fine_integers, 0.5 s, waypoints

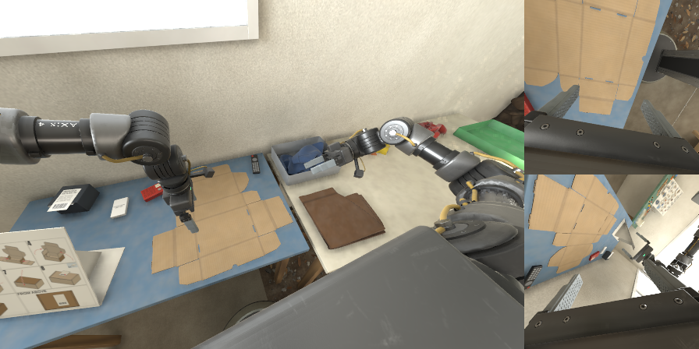R 449 -358 1088, 16 92 -37, -71 36 60, 110. L 468 54 1035, -5 -1 -100, -99 9 5, 110. Base. Camera 122 -33 1519, 62 -27 -74, -40 -92 0
44941,-35848,108825,-7580,20810,13074,11000,46774,5415,103527,20907,-22848,-454,11000,0,0,0

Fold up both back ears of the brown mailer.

52287,-24820,99498,-13831,18202,11553,11000,56359,10630,92311,28974,-10736,-632,11000,10,0,6
